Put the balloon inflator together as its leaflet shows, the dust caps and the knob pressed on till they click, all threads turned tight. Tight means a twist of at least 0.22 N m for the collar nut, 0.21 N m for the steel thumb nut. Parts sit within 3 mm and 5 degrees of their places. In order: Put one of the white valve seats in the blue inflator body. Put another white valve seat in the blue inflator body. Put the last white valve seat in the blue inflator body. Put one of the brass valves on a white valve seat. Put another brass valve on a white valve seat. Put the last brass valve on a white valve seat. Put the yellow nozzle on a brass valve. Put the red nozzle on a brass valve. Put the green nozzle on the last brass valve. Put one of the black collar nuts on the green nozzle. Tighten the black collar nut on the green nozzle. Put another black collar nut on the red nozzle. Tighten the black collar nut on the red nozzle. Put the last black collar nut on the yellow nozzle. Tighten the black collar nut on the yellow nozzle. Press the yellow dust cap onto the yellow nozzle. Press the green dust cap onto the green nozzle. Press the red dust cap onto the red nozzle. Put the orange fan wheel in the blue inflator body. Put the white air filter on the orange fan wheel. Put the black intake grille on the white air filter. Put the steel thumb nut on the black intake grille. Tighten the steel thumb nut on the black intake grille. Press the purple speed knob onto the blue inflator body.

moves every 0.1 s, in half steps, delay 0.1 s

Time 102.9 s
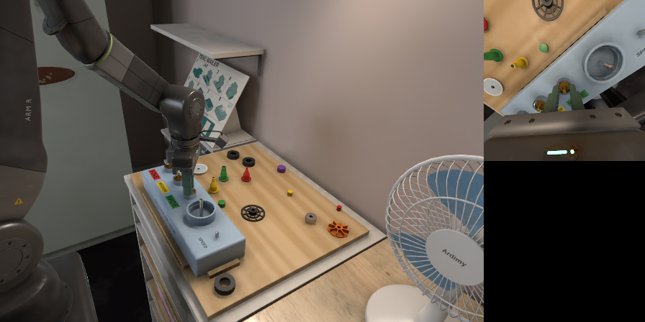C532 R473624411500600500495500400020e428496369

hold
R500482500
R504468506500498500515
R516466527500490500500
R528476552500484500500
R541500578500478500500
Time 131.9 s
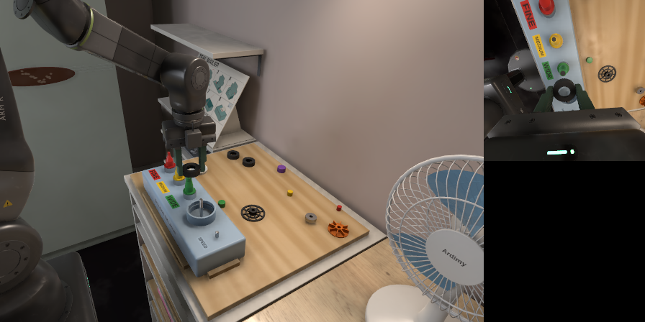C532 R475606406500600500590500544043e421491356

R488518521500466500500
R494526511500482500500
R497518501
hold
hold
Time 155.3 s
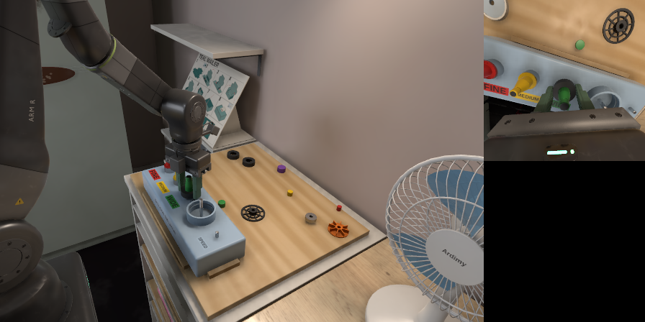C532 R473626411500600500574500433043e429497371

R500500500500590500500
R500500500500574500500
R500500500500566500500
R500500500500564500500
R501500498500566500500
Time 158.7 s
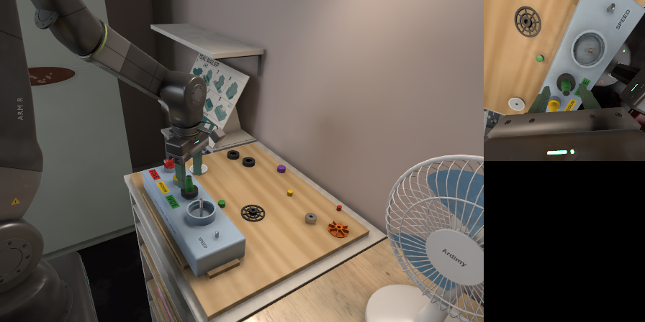C532 R474615412501600500456501410057e425494364

R529484546500450500500
R538500562500434500500
R543514572500424500500
R546524575500422500500
R547530573500422500500
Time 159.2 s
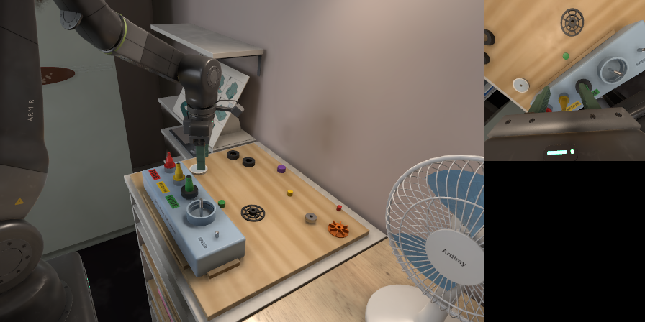C532 R482611425500600500504500400057e430497372

R547530573502420501500
R545530573503420499500
R545530573501420498500
R545530573501420498500
R545530573500422500500
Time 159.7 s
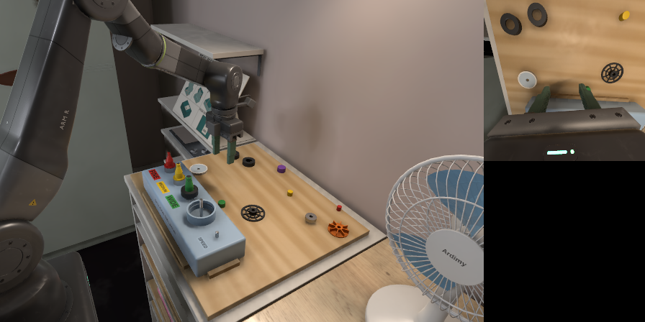C532 R495619446500600500571500429057e441510390

R545528573502422501500
R545530573502420501500
R545530573503420499500
R545530573501422498500
R539530564501430498500
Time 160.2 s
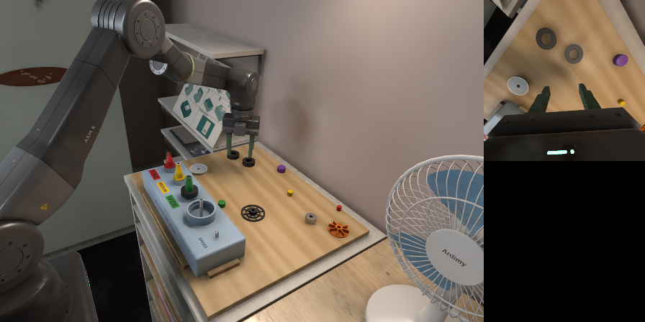C532 R507628466499600500600501495057e451527406

R533532552502442501500
R521530531502462501500
R511528512501482498500
R501516503
hold
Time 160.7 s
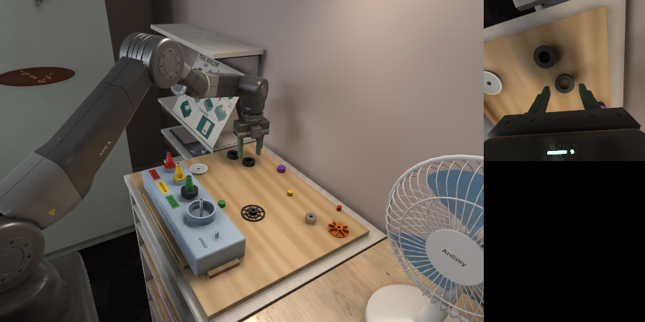C532 R515636478500600500592500539057e456543415

hold
hold
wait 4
R499496496
hold
hold
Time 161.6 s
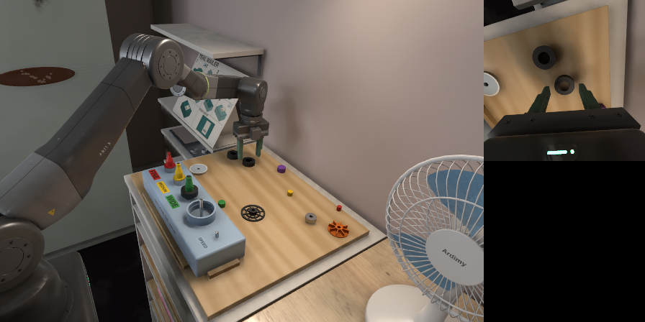C532 R515637478500600500592500539057e456543415

hold
R501512498
R501526498
R499530497
R498522499
R499512497
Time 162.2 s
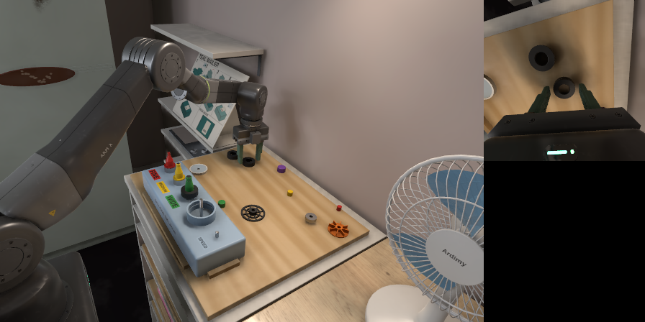C532 R515642479500600500592500539057e457546416

hold
hold
R499498497502500501475
hold
hold
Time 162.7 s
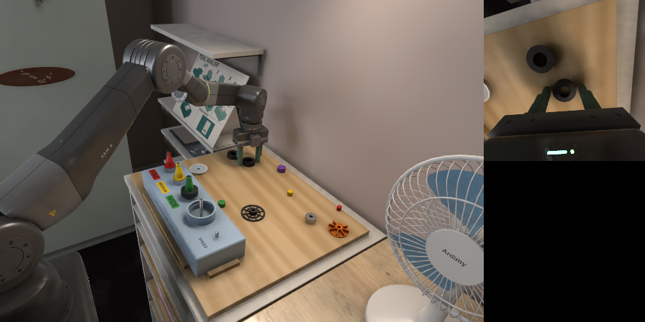C532 R515644479500600500592500539057e457546416

hold
hold
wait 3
R497482497500498500500
R490466492
R466452476500492500500
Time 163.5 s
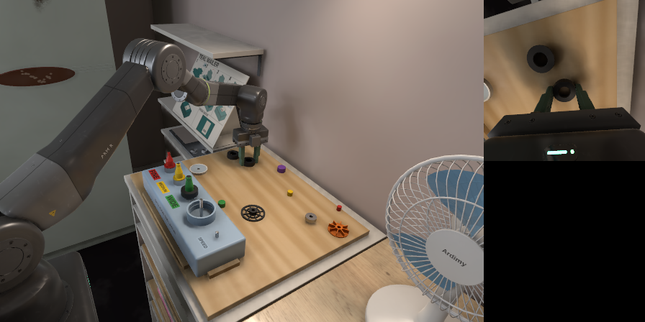C532 R514643479500600500592500540043e457546416

R442446461500484500500
R424442450500478500500
R416446443500478500500
R412448442499476502500
R412446442497476501500
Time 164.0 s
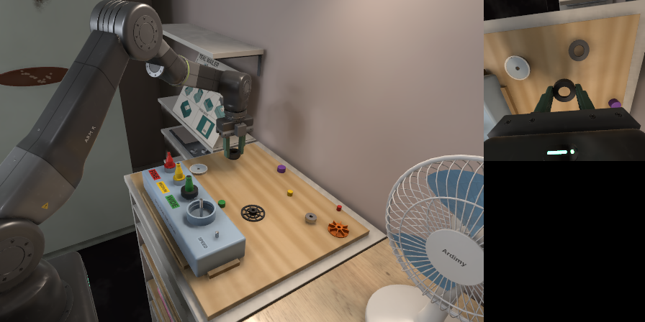C532 R499629469500600501585499552043e446525406

R414446443498476499500
R412446442500476500500
R412446442499476502500
R414448443499476502500
R416452443499476502500
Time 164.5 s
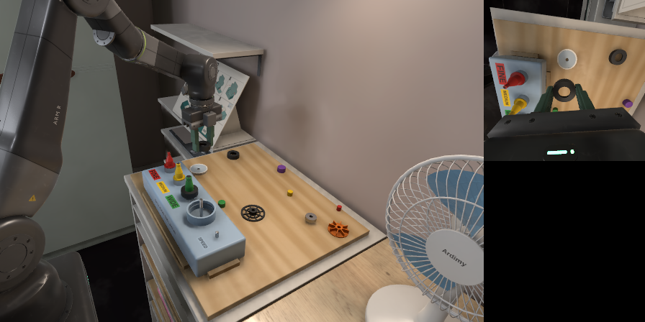C532 R475615454500600501571499570043e430506390

R419458447500478500500
R433474456500482500500
R450492466499488502500
R473510480499494502500
R490520492500496500500
